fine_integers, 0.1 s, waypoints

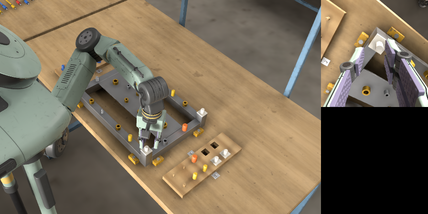R 468 -229 119, 0 0 -100, -49 87 0, 33. Base. Camera -139 -736 1146, 54 42 -73, 67 -74 6
46793,-22919,11865,7870,-30392,29,3265,0,0,0

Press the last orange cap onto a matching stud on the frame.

52655,-29253,10767,7714,-30460,-14,3265,-4,23,-1
